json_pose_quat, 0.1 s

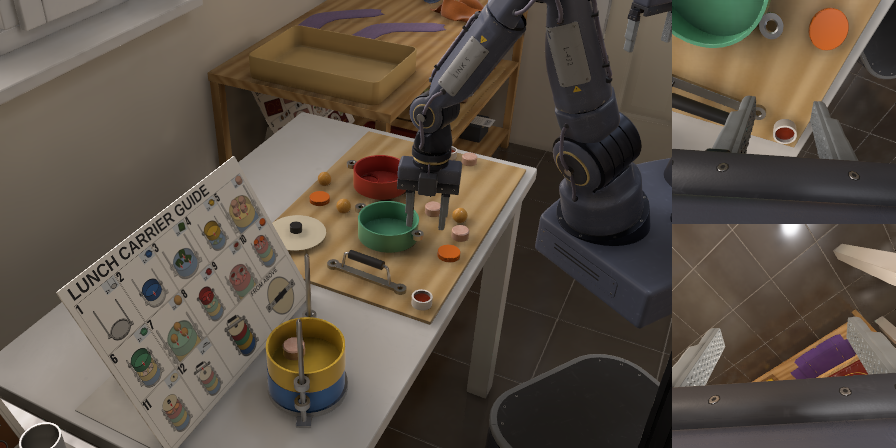R 403 -306 279, 0 0 -100, 0 100 0, 110. L 235 413 125, -5 5 -100, -65 -76 0, 49. Base. Camera -680 1099 918, 72 -39 -58, -48 -88 -1
{"right": {"position": [0.403, -0.306, 0.279], "rotation": [0.001, 0.000, -1.000, 0.000], "gripper": 0.110}, "left": {"position": [0.235, 0.413, 0.125], "rotation": [0.013, -0.938, 0.344, 0.033], "gripper": 0.049}, "base": [0.000, 0.000, 0.000]}

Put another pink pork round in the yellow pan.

{"left": {"position": [0.253, 0.367, 0.099], "rotation": [0.020, -0.917, 0.397, 0.043]}}
